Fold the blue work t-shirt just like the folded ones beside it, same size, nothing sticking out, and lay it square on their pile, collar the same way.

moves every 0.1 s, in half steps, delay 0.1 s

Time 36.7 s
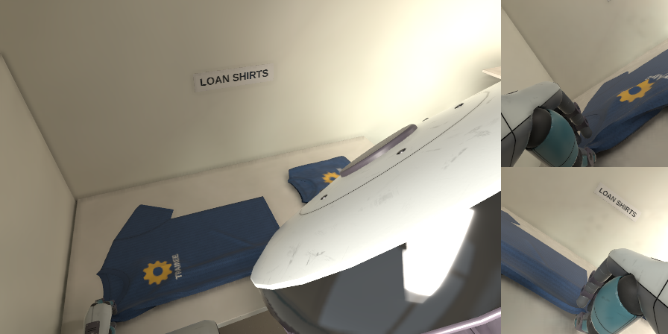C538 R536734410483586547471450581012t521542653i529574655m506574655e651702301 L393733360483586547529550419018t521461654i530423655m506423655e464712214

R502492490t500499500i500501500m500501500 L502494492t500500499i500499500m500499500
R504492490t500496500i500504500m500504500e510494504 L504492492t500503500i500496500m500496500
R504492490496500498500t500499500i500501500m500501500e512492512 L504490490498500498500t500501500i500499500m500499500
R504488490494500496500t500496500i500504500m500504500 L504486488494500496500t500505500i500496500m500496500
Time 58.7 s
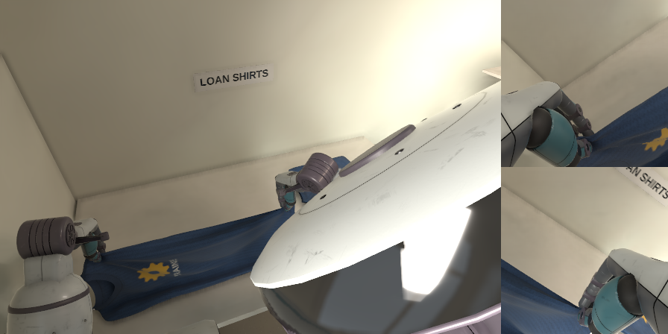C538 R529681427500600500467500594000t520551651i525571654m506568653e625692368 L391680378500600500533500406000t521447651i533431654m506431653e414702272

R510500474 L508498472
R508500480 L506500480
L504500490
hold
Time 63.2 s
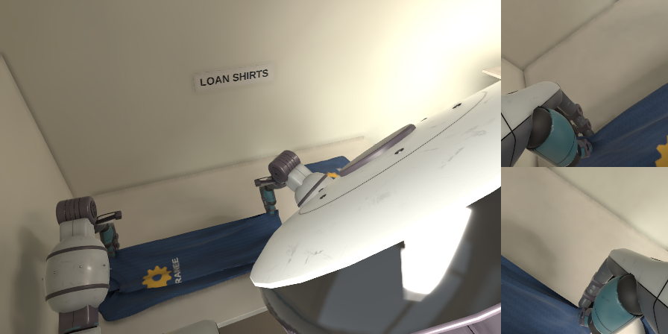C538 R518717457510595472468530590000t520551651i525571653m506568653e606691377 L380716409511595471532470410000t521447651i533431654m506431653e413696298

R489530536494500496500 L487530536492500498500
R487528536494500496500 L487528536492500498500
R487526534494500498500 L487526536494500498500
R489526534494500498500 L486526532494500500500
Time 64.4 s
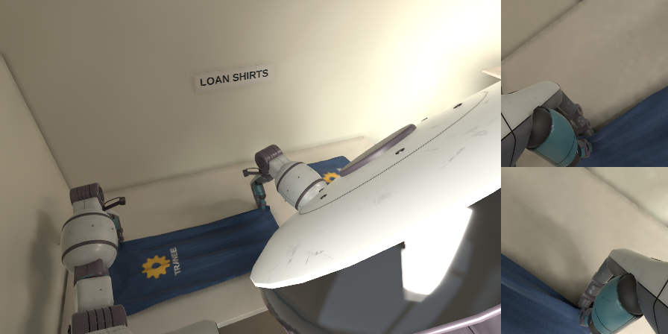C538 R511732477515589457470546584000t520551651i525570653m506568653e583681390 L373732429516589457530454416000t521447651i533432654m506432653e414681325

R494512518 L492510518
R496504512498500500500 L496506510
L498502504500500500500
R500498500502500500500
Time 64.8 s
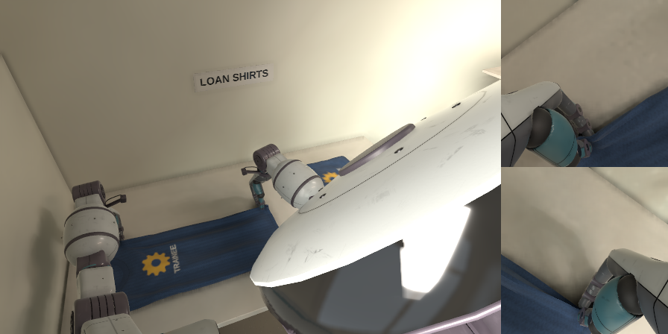C538 R510735480516588455470548583000t520551651i525570653m506568653e579678393 L372733432516588455530453417000t521447651i533432654m506432653e415676331

hold
hold
hold
hold
Rt506529487i504478491m501492496 L502500498t505472487i496521491m500509496
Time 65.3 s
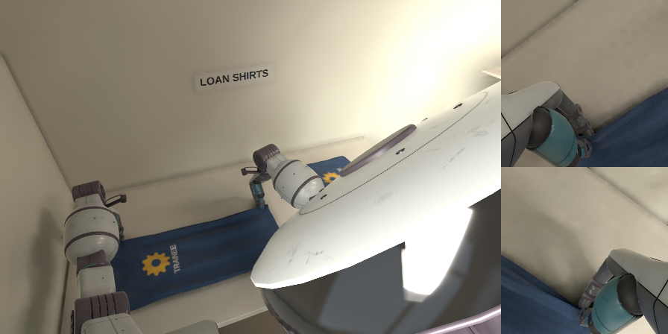C538 R510734480516588456470547583000t520551651i525570653m506568653e579679393 L372733432516588455529453417000t521447651i533432654m506432653e415676331

R500500500t504516494i504486495m500497498 L502498498502502502500t503486494i497512495m500504498
R500500502t502499501i503498500m500503501 Lt501503500i497500499m500497500
R498498504t500493502i501502501m500504502 L498498502t501508502i498498500m500497501
R498496504502500500500t499488502i500506501m500508502 L498496504502500500500t501512503i498494501m500493502
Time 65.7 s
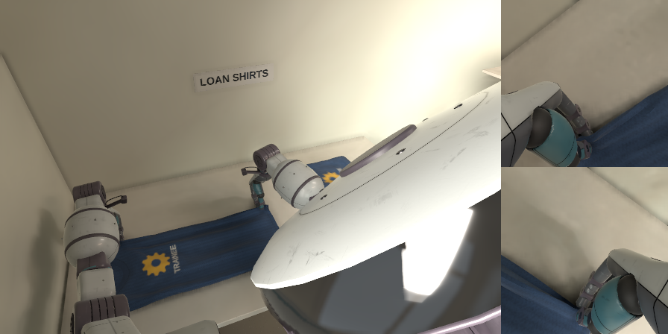C538 R510734481516588456470547583000t522550652i529570654m506570653e579678393 L372733432515589456529454416000t520450651i531430654m506430653e415677330

R498496504504500502500t499491502i500504501m500504501 L498494506t501510503
R498496504504500502500t500494500i500504500m500504500 L498494504504500502500t501508501i500493501m500494501
R498494506504500502500t501500500i500500499m500500499 L498494506506500502500t500501500i500499500m500500499
R498494504504500502500t500498500i500503500m500503500 L498496504t500502499i501497499m500498499
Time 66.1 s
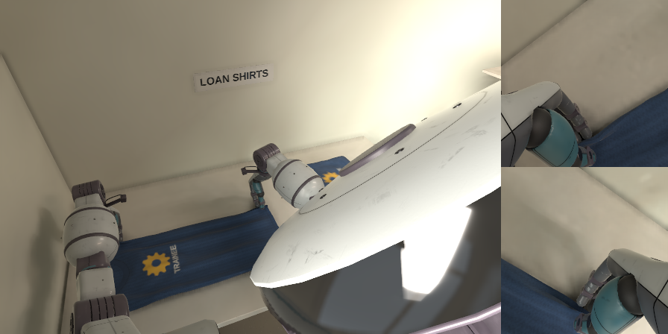C538 R509733482515590458470544584015t521540653i530575655m506575655e579678393 L371732433514590458530456415017t522461654i529424655m506423655e415677330

R498496504504502502500t500499500i500501500m500501500 L498496506504500502500t500499500i500500499m500500499
R498494506506502502500t500496500i500505500m500504500 L498494506504500502500t500503500i500496500m500496501
R498494506506500502500t500499500i500501500m500501500 L498494506504500502500t500502500i500498501m500498501
R498490506506500502500t500496500i500504500m500504500 L498490506506500502500t500505500i500495501m500495501
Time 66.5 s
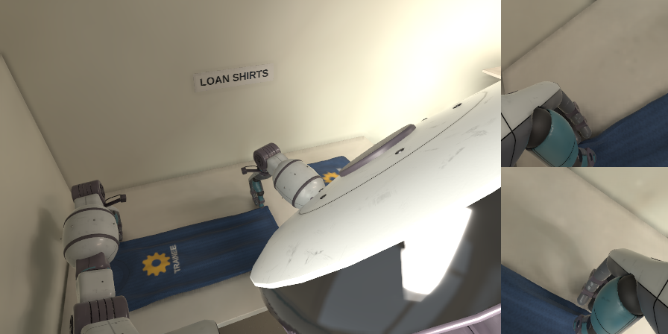C538 R509732483513591461470541586019t521538653i530578654m506578654e580679392 L371731434513591461530459414020t521462654i530422654m506422654e415678329

R500488504508500502500t500499500i500501500m500501500 L500488504508500502500t500501500i500499500m500499500
R500484504510500504500t500496500i500504500m500505500 L498486504512500504500t500503500i500497500m500496500
R498480506512500504500t500499500i500501500m500501500 L498482504514500504500t500500499i500500499m500500499
R496472506514500506500t500496500i500504500m500504500 L498472504514500506500t500504500i500497500m500497500
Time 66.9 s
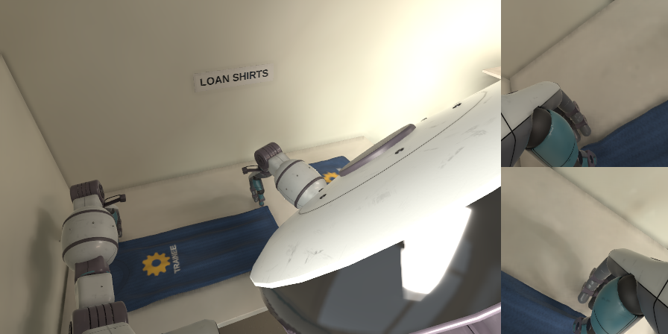C538 R509729485511594467469534589025t521535653i530581654m506581654e582680391 L370728436511594468531466411026t521465653i530419655m506418655e415680327

R498468502516500506500t500499500i500501500m500501500 L500466504516500506500t500501500i500499500m500500499
R502460498520500508500t500496500i500504500m500504500 L502460500520500506500t500504500i500496500m500496500
R502452496522500508500t500499500i500501500m500501500 L502452496522500506500t500501500i500499500m500498500
R504446490520500508500t500496500i500504500m500504500e542510487 L504446490522500508500t500505500i500496500m500495500
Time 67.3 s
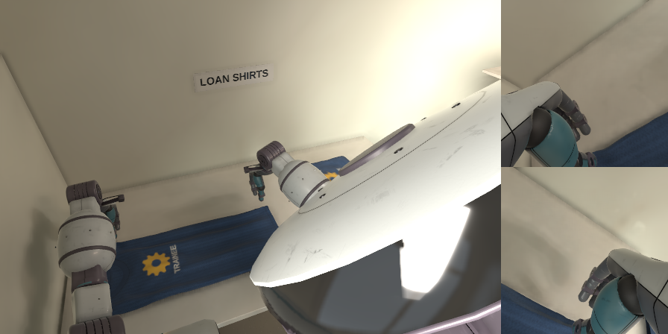C538 R508722486507598481468520592031t521532653i530584655m506584655e588683389 L370721437506598480532479408031t521468653i530416655m506416654e414684321

R506444486520500508500t500499500i500501500m500501500 L506444486520500508500t500502500i500499500m500499500
R506448480522500508500t500496500i500504500m500504500 L508448480520500508500t500505500i500496500m500496500
R508458478520500508500t501493500i500506500m500506500 L508456478520500506500t500506500i500493500m500494500
R506474484t501490500i500509500m500509500 L506476484512500502500t500510500i500490500m500490500
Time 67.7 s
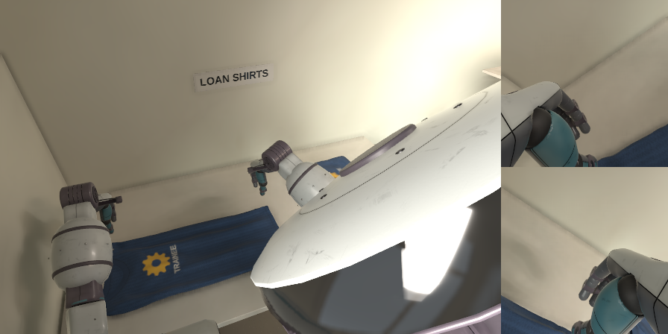C538 R509710483501600497467503594037t521530653i530587655m506587655e597686385 L371709434500600497533497406038t521471653i530413655m506413654e414690311

Rt500491500i500508500m500508500 L500492494504500500500
R498502502500500500500t500495500
hold
hold
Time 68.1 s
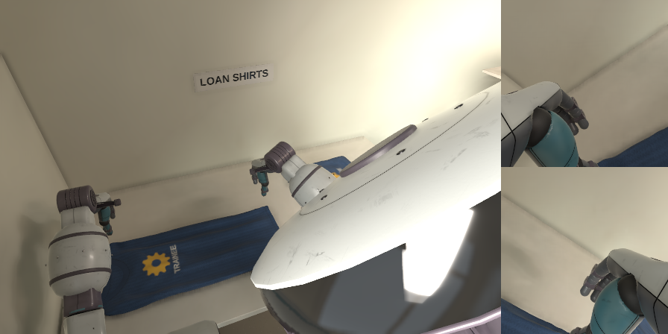C538 R510708482500600501467499594055t521520653i530596655m506596655e600687383 L371707433500600500533500406056t521480653i530404655m506404654e414692307

hold
R500498498
R500500498
R500500498 L500502498
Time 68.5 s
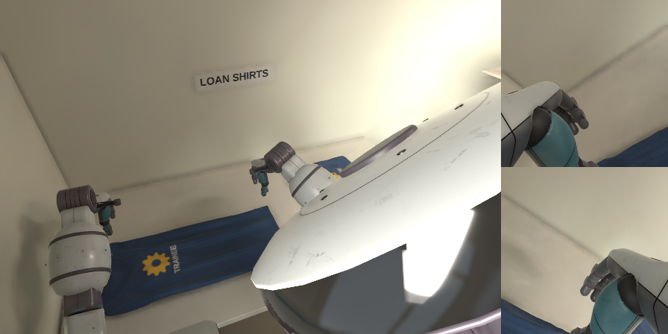C538 R510708482500600501467499594056t521520653i530596655m506597655e600687383 L371707433500600500533500406056t521480653i530404655m506404654e414692307

L500500498
hold
hold
hold
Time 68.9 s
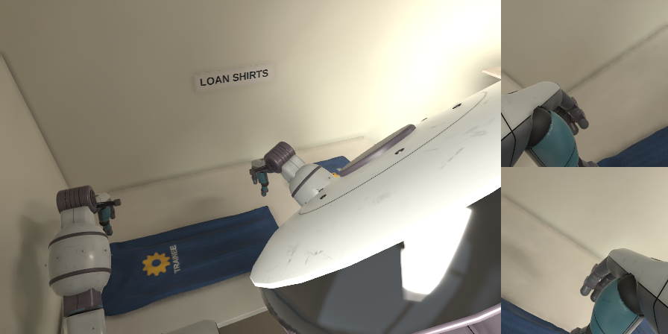C538 R510708481500600501467499594056t521520653i530596655m506597655e600687383 L371707433500600500533500406056t521480653i530404655m506404654e414692307

R494498490500492500500t500499500i500501500m500501500 L510498504500506500500t501501500i500499500m500499500
R488494478500486500500 L520496506500512500500
R486492470500484500500t500497500i500503500m500503500 L526494508500516500500t500503500i500497500m500497500
R483492466500482500500t500499500i500501500m500501500 L528494508500518500500t500501500i500499500m500499500
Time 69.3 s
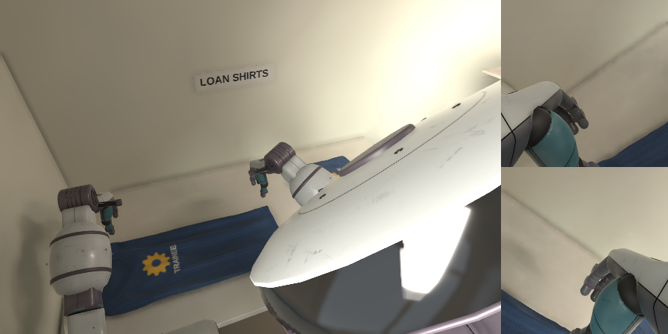C538 R508707478500600501461499592057t521519653i530597655m506597655e601687383 L374706434500600500527500404057t521481653i530403655m506403654e414692307

R481494462500480500500t500496500i500504500m500503500 L532494510500520500500t500504500i500496500m500496500
R479492460498478500500 L534494511500522500500
R477492458498476500500 L538494511500524498500
R475492454500474500500m500501500 L540494511500526498500
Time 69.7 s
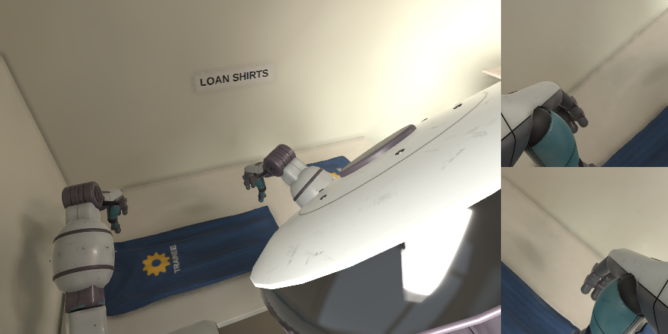C538 R504705470500600500447500585064t521516653i530601655m506600655e603688382 L381705436499600500512500401065t521484653i530400655m506399654e414691308

R473494450498472500500t500499500 L542494511500528498500
R471494448498472500500 L544494511500528498500
R469494448498470500500 L546496513500530500500
R469496444498470500500 L548498513500530500500
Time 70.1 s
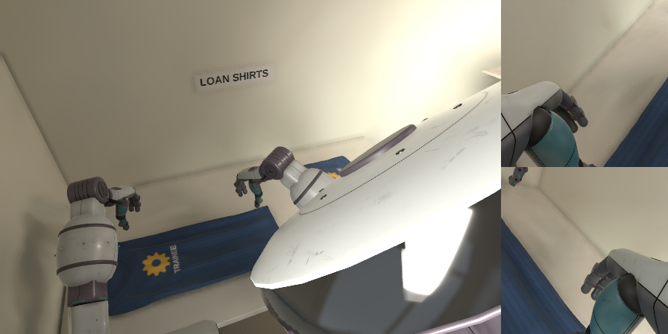C538 R498704459501600501431500572065t521515653i530601655m506601655e605688381 L391704438499600500491500400066t521485653i530399655m506399654e413690310

R469496444498468502500 L550496513500530498500
R467496442498468502500 L550498513500532498500e510494524
R467498442498468500500 L552500513500534498500
R465498441498466500500 L554500513498534498500
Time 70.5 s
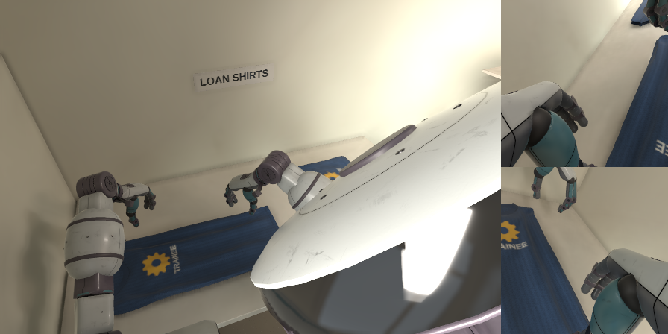C538 R491703447500600500416500554066t521515653i530601655m506601655e605688381 L402703441499600501468500405066t521485653i530399655m506399654e415689314

R465500441498466500500 L550500513498532500500
R463502441500466500500 L550500513500532500500
R463502441498468502500 L554502513500532498500
R465502441498468502500 L552502513500532498500
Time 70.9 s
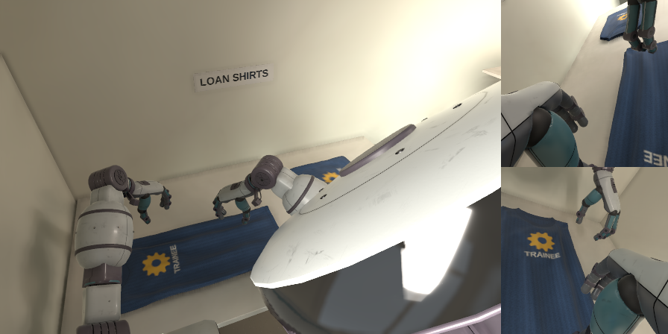C538 R483704434501600501405500531066t521515653i530601655m506601655e603688381 L413703444499600500445500416066t521485653i530399655m506399654e416686320

R465504443498468500500 L552504513500532498500
R465506445498468500500 L550506511500532498500
R465508447500470500500 L548506511500530500500
R467510448500472500500 L546508509500528500500
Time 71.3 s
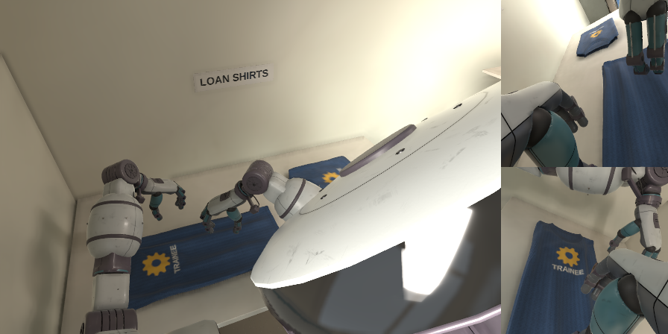C538 R475704422500600500400500507066t521515653i530601655m506601655e599688382 L424704447500600501427500432066t521485653i530399655m506399654e419684326

R469508448498472500500 L544506509500526500500
R471506452498474500500 L542506509498526498500
R471508456498476500500 L540508509498524498500
R473510458498478500500 L538508509500522500500
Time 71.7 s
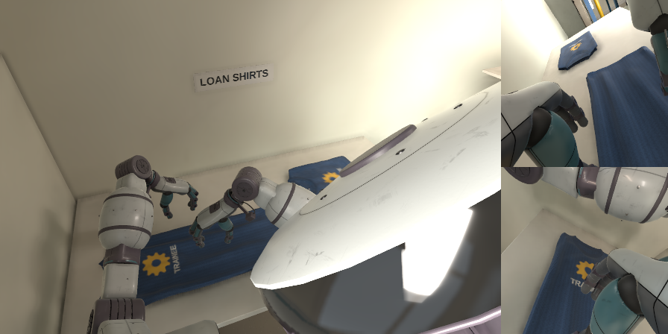C538 R469706411500600500401500487066t521515653i530601655m506601655e594689382 L434706449500600500415500448066t521485653i530399655m506399654e422682331

R475508462500480500500 L534506507500520500500
R477508464500480500500 L532508506500520500500
R480506468500482500500 L528506506500518500500
R484508472498486500500 L524504506500514500500
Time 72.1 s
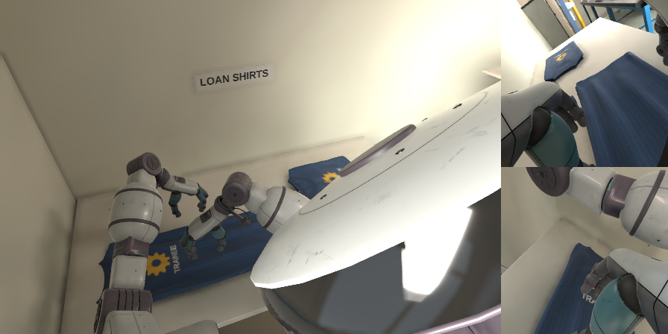C538 R463708403500600501404500471066t521515653i530601655m506601655e589689383 L441708450500600500408500462066t521485653i530399655m506399654e425680336

R490504484498492500500 L514502504500508500500
L506502500
R500500500
hold
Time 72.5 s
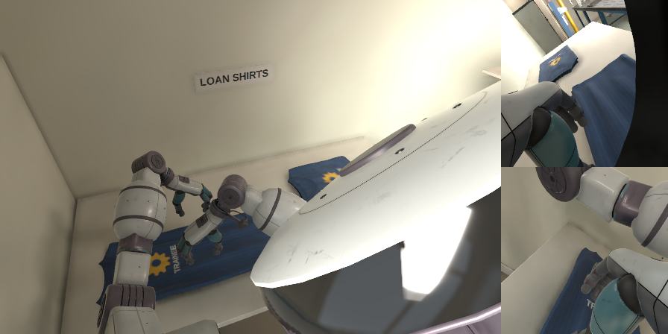C538 R462709400500600500406500467066t521515653i530601655m506601655e587689383 L444708451499600500406500467066t521485653i530399655m506399654e427679338

hold
hold
R500502502 L498502502
hold
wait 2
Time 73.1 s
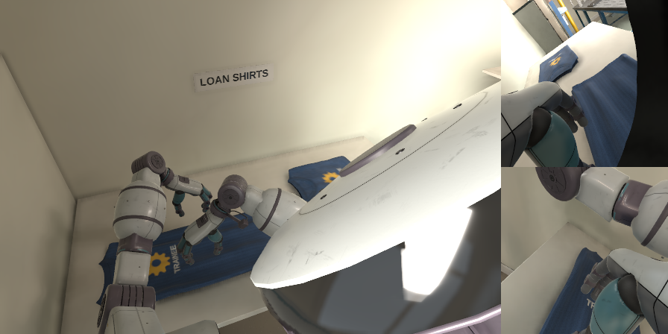C538 R462709400500600500406500467066t521515653i530601655m506601655e587689383 L444708451500600500406500466066t521485653i530399655m506399654e427679338

R500514500 L500512500
R500528500 L500528500
R500542500 L500542500
R500546500 L500546502
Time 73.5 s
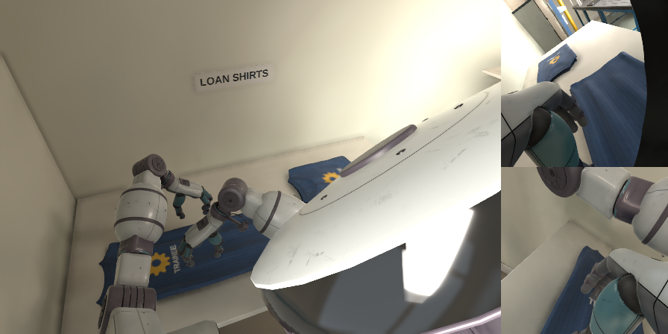C538 R462713400500600500406500467066t521515653i530601655m506601655e587690382 L444713451500600500406500466066t521485653i530399655m506399654e427679338

R500550498 L500550500
R500552498 L500552500500502498500
R500552498502500502500 L500550500
R500550498 L500548500
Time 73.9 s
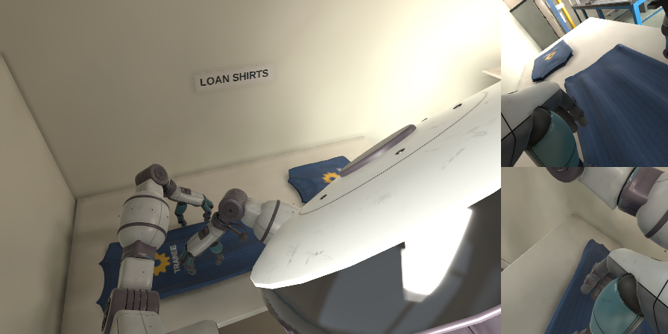C538 R462724400500600500406500467066t521515653i530601655m506601655e588693378 L444723451501600500406501467066t521485653i530399655m506399654e429681337

R502542500 L500542500
R502532498 L500534500
R500518500 L500518500
L502506500
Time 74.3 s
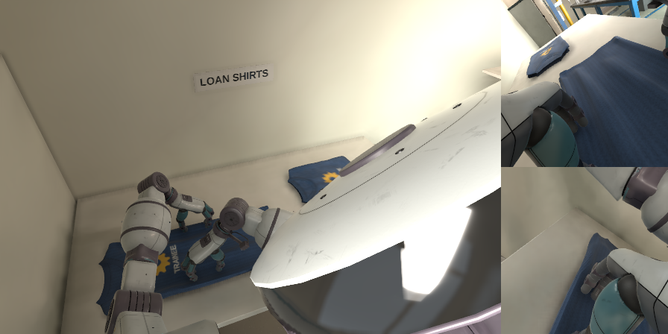C538 R462732399500600500406500467066t521515653i530601655m506601655e589696375 L444732451501600500406501467066t521485653i530399655m506399654e431683337

hold
R500500498
hold
hold
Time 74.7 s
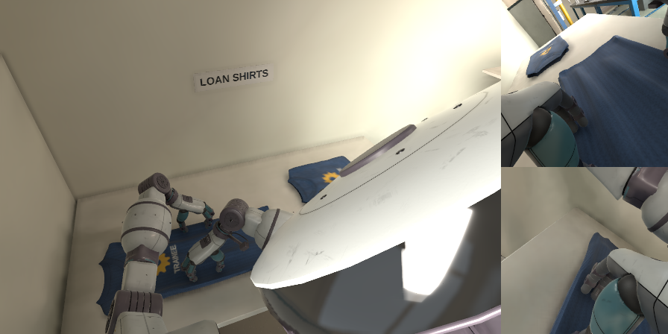C538 R462733399500600500406500467066t521515653i530601655m506601655e589696375 L444732451501600500406501467066t521485653i530399655m506399654e431683337

R500502500 L498502500
R500504500 L498504500
R500506500 L500508500
R500508500 L502508500
R500508500 L500508500
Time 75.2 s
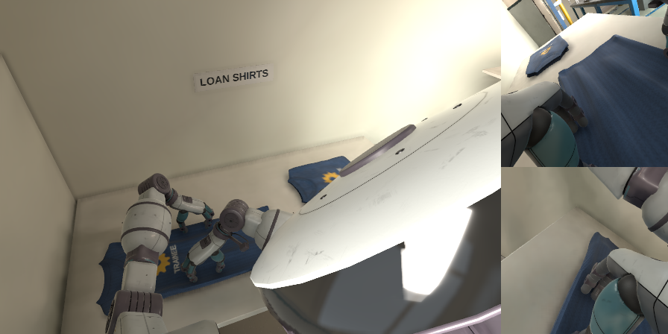C538 R462733399500600500406500467066t521515653i530601655m506601655e589696375 L444733451501600500406501467066t521485653i530399655m506399654e431683337

R500508500 L500506500
R500508500 L500506500
R500508500 L500508500
R500508500 L500508500
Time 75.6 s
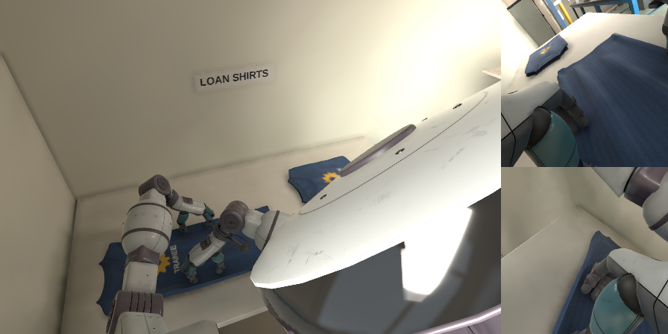C538 R462735399500600500406500467066t521515653i530601655m506601655e589697374 L444734451501600500406501467066t521485653i530399655m506399654e431683337

R500508500 L500508500
R500508500 L500508500
R500508500 L500508498
hold
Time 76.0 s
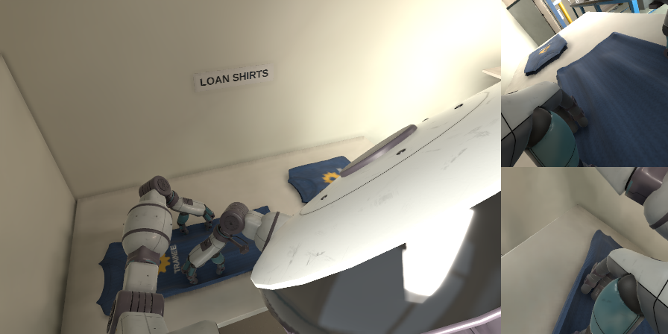C538 R462736399500600501406500467066t521515653i530601655m506601655e589697374 L444735451501600500406501467066t521485653i530399655m506399654e432683337

R500508502m500501500
R500508502
Li500499500
hold
L498508502t502500500
Rt501500500
Lt502500501i501499500m500500501
Rm500501500
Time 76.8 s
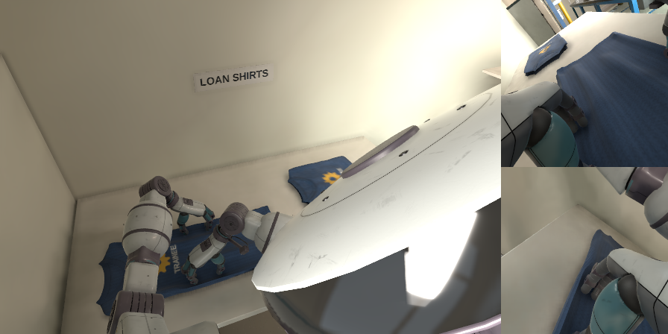C538 R462737399500600501406500467066t521515653i530601655m506601654e589697374 L444735451500600500405501467066t521485653i530399654m506399655e432683337

Rt500501500i500499500 Lt501499500i500501500
Rt501509500i500494500m500497500 Lt501491499i500506500m500503499
R500506502t501518498i500489499m500494499 Lt501482498i499511499m500505499
Rt502523497i500486498m500492499 Lt502477497i500515498m500508498
Rt502527495i500483498m500490499 Lt502476496i500516498m500509499
R500506502t501514498i500489499m500492500 Lt501488498i500510499m500507499
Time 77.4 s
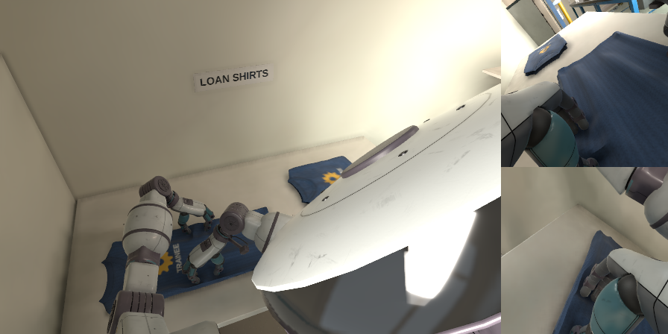C538 R462737399500600501406500467045t522528652i530592654m506596653e589697374 L444735451500600500406501467045t522471652i530408654m506404654e432683337

R500506500t500503500i500495500m500494500 Lt500498500i500504500m500505500
R500506500t499496502m500496501 Lt499504502i500501501m500503501
Rt499494502i500500501 L500508498t499506502i500500501
R502508502t499494502i500501501 Lm500502501
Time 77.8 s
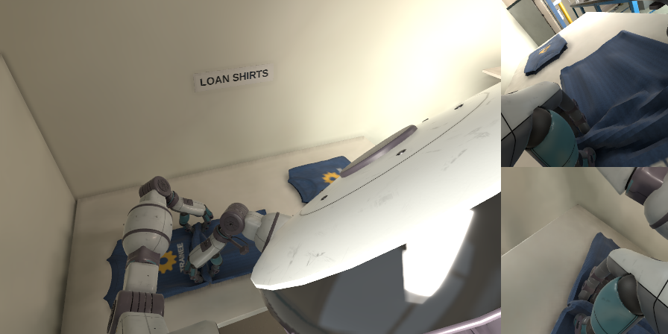C538 R462737399499600501406500467023t523541650i530582653m506587653e589697374 L444736451501600500406501467027t523461651i530416653m506411653e432683337

Rm500498501 L498510500t499504501
R502510502 Li500499501
Rt500495501i500502500m500499500 Lt499504501i500498501
Rt499490502i500506501m500504500 Lt499508501i500494501m500497500
Rt499485502i500511501m500509500 Lt500513502i500489501m500493501
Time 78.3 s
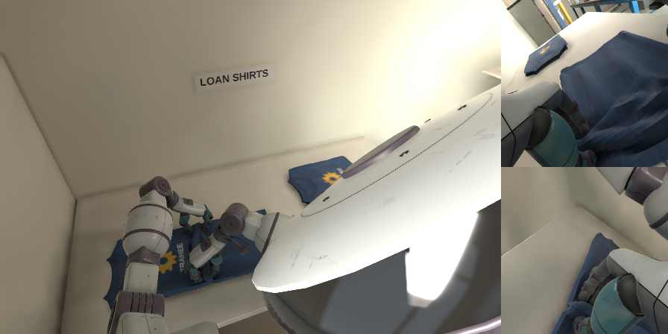C538 R461737399499600501406499467026t522538652i530582654m506585654e589697374 L444736451501600500406501467029t522464652i530417654m506413654e432683337

Rt500484502i500511501m500510501 Lt500513501i500488500m500492500
R502510502t500485501i500510501m500509501 Lt500513501i500489500m500493500
R502510502t500487500i500507500m500506500 L498510500t500511500i500492500
R502508502t500489500i500505500m500504500 Lt500509501i500494501m500497501
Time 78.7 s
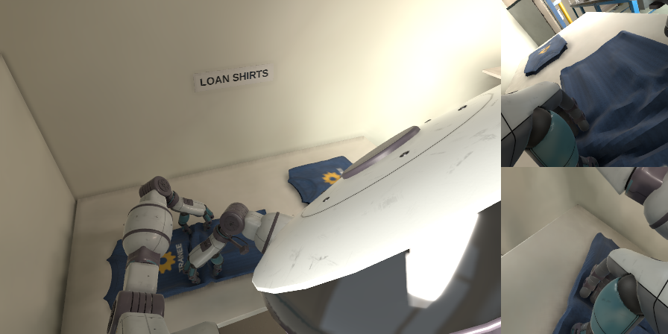C538 R462737399500600501406500467047t521526653i530593655m506594654e589697374 L444735451501600500406501467048t521475653i530407654m506405654e432683337

R500508502t501491500i500504500m500503500 Lt501507501
Rt501500500i500501500 Lt501499500i500501500m500503500
Rt501514499i500493499m500497500 Lt501489499i500505500m500503499
Rt502529496i500483498m500492499 L498508500t502476496i500513498m500507498
